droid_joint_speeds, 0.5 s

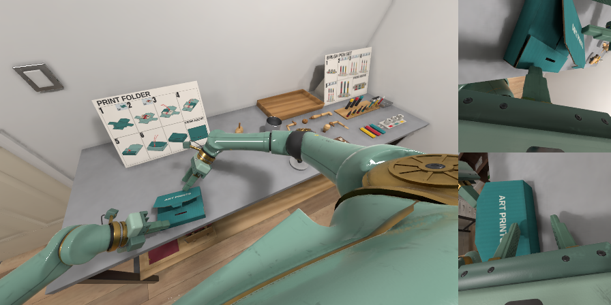R joints 56 34 -73 78 128 -62 150, 474 -60 44, -9 78 -62, 89 -22 -41, 52. L joints 52 47 -82 111 -109 44 -140, 365 57 46, -1 -72 -70, 4 -69 72, 0. Torso joints 349. Base. Camera 127 -42 582, 55 -35 -76, -54 -84 0

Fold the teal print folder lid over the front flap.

[0.07, -0.10, -0.05, -0.15, 0.12, -0.16, 0.12, 0.53, 0.00, 0.00, 0.00, 0.00, 0.00, 0.00, 0.00, 1.00, 0.000, 0.000, 0.000, 0.000]
